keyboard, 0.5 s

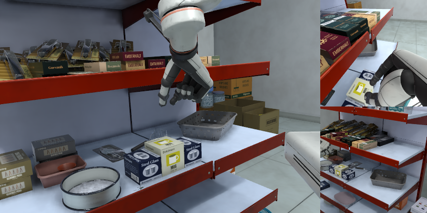R 23 123 724, -44 81 39, 74 8 66, 9, tips 21 44 177, 22 86 178, 9 62 106, -14 57 94, -30 56 84. Camera 390, -1 19 98, 100 5 0

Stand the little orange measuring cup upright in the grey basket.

> a37 f32 s7 k10 q17 j3 x9 thumb 0 -1 0 middle 0 0 -1
